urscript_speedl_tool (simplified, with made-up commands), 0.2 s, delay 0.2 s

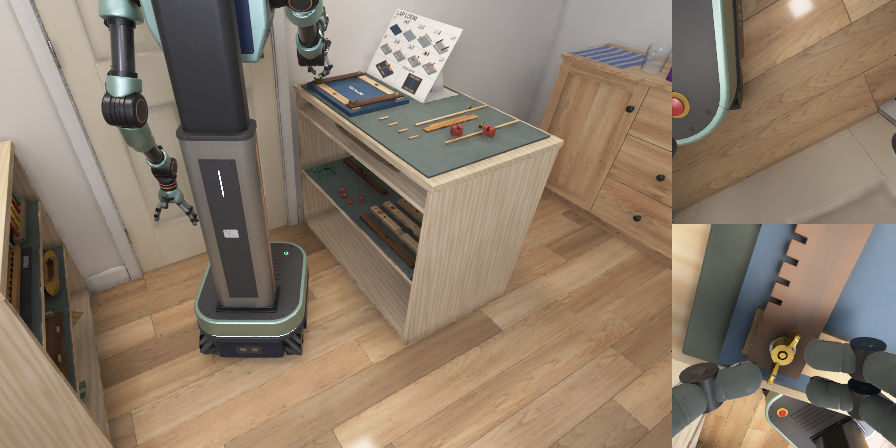R -75 615 1794, 1 100 0, 81 0 -58, 23, tips 0 -21 129, 12 19 130, -12 19 131. L -616 991 1268, -6 100 0, -100 -6 3, 126, tips 0 75 145, 12 -74 147, -12 -74 147. Base. Camera 1480, 0 62 78, 100 0 0

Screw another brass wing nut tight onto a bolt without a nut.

right: speedl(in_tool([0.002, 0.000, -0.001, 0.01, 0.00, -2.11]), a=5)
right: rq_move(209)
right: set_thumb([0.000, 0.000, 0.000])
right: set_index([0.000, 0.000, 0.000])
right: set_middle([0.000, 0.000, 0.000])
left: speedl(in_tool([0.000, 0.000, 0.000, 0.00, 0.00, 0.00]), a=5)
left: rq_move(0)
left: set_thumb([0.000, 0.000, 0.000])
left: set_index([0.000, 0.000, 0.000])
left: set_middle([0.000, 0.000, 0.000])
set_base([0.000, 0.000, 0.00])
